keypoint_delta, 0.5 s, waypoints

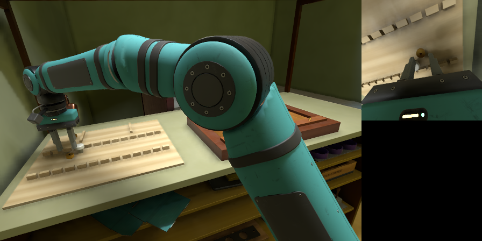R -407 293 568, 0 100 0, -98 0 -21, 34. Base. Camera 346, -2 37 93, 100 7 0

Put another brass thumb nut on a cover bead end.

R504529496 B500500500
